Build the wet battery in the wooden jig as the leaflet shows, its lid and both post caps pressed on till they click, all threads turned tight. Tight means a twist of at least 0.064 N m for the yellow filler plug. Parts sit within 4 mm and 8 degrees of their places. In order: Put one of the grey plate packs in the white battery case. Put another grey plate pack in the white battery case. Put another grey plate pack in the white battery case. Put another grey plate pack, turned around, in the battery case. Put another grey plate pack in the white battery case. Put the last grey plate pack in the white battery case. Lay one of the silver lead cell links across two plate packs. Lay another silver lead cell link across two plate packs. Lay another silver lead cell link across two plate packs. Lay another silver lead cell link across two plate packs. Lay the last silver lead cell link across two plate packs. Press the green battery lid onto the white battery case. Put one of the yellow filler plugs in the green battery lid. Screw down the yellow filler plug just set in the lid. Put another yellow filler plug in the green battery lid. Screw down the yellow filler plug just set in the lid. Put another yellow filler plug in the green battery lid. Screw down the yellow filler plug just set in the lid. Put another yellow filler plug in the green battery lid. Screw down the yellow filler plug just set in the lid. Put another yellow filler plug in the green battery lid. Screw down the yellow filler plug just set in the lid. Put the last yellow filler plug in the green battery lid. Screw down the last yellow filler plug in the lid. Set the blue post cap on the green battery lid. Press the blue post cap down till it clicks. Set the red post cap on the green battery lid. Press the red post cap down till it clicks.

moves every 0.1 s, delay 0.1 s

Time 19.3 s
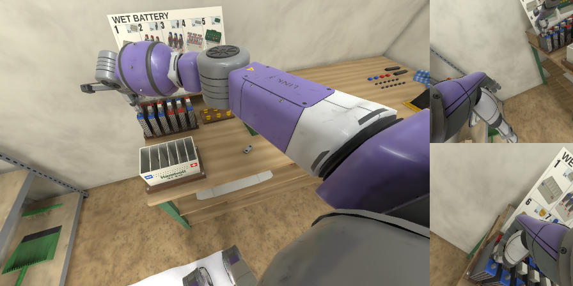C553 R427596366500600500470500596006t515530624i516559626m507544564r490542556e506538318 L381569248500600500546500411096t515512623i521394624m504394625r487393622e403569171 E473553

hold
hold
hold
hold
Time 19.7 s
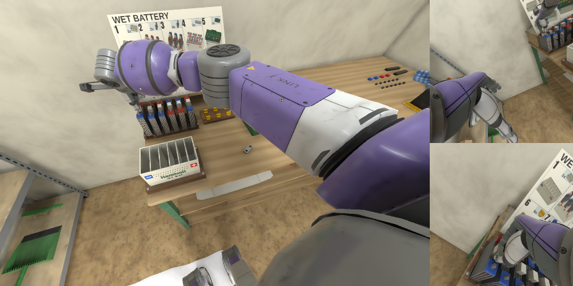C553 R427595366500600500470500596007t515530624i516559626m507545563r490543555e506538318 L381569248500600500546500411096t515512623i521394624m504394625r487393622e403569171 E473553

R500496499
R500493499
R501485498
R502477496
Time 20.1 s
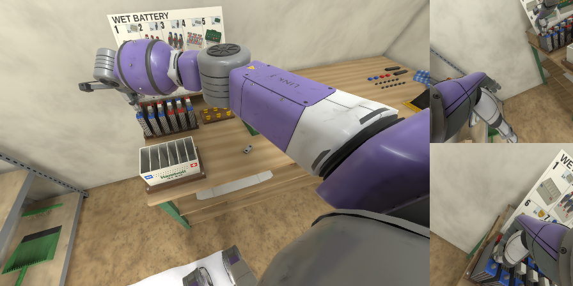C553 R426594365500600500470500596007t515530624i516559626m507545563r490543555e506538318 L381569248500600500546500411096t515512623i521394624m504394625r487393622e403569171 E473553

R504467491e507480506
R505460485e510476507
R507455477e513475508
R510458470500500499500e515477508
